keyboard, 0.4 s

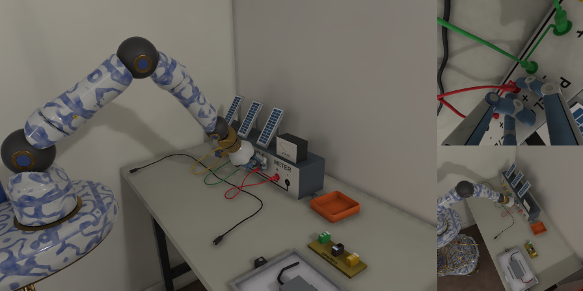R 98 530 1005, 51 78 37, 64 -63 45, 30, tips 0 28 99, 19 10 145, -18 9 145. Base. Camera 579, -3 40 92, 100 7 0

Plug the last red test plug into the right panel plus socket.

> a10 f2 s7 e2 thumb 0 0 2
